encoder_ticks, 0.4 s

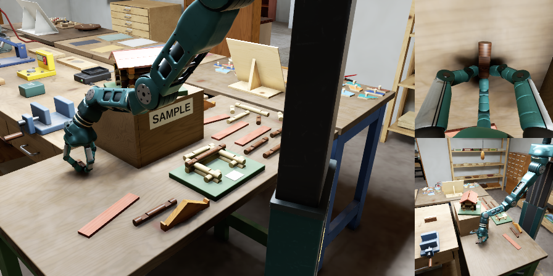R joints 16 33 47 36 -57 116, 586 -87 17, 0 1 -100, -83 -56 0, 17, tips 0 -19 152, 16 10 152, -11 7 150. Torso joints 824. Base. Camera -189 755 648, 34 -83 -44, -92 -38 1
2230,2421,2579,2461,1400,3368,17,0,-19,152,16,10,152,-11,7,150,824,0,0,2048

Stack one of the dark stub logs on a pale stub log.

2230,2378,2756,2417,1295,3464,2,0,-15,151,12,7,150,-11,6,150,824,0,0,2048
